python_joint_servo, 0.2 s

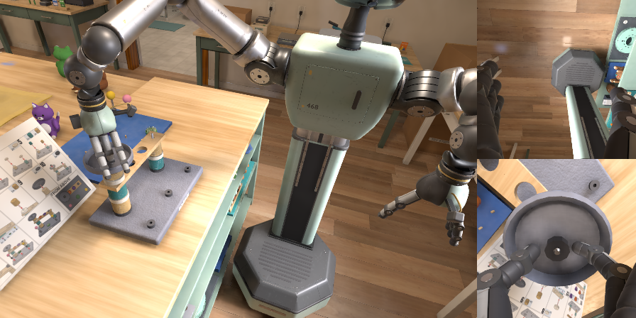R joints -25 136 2 88 -60 42 59, 492 -545 1097, -1 1 -100, 61 79 0, 37, tips 0 -29 145, 23 103 129, 0 26 146, -23 101 131. L joints 143 49 -127 129 -74 29 -107, 415 251 1092, 0 0 -100, 0 -100 0, 126, tips 0 76 145, 23 -74 147, 0 -74 147, -23 -74 147. Torso joints 746. Base. Camera 980 -34 1611, -75 -22 -63, -33 94 7
right.servo_j([-0.434, 2.371, 0.038, 1.538, -1.051, 0.733, 1.029])
right.gripper.move(0.037)
right.move_thumb(0.000, -0.029, 0.145)
right.move_index(0.023, 0.103, 0.129)
right.move_middle(0.000, 0.026, 0.146)
right.move_ring(-0.023, 0.101, 0.131)
left.servo_j([2.492, 0.848, -2.216, 2.246, -1.292, 0.503, -1.865])
left.gripper.move(0.126)
left.move_thumb(0.000, 0.076, 0.145)
left.move_index(0.023, -0.074, 0.147)
left.move_middle(0.000, -0.074, 0.147)
left.move_ring(-0.023, -0.074, 0.147)
torso.move(0.746)
base.move(0.000, 0.000, 0.000)

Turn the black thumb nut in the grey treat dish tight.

right.servo_j([-0.436, 2.369, 0.045, 1.537, -1.057, 0.731, 1.054])
right.gripper.move(0.029)
right.move_thumb(0.000, -0.025, 0.145)
right.move_index(0.023, 0.102, 0.129)
right.move_middle(0.000, 0.022, 0.146)
right.move_ring(-0.023, 0.103, 0.129)
